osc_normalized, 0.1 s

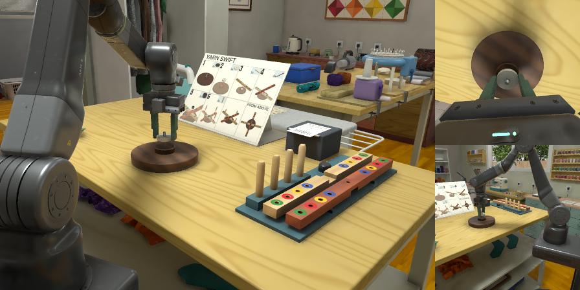R 578 64 1062, 0 1 -100, 11 -99 -1, 46. Base. Camera -309 -486 1399, 87 37 -33, 40 -92 2

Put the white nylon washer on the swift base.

[0.000, 0.000, -0.017, 0.000, 0.000, 0.000, 0.32, 0.000, 0.000, 0.000]
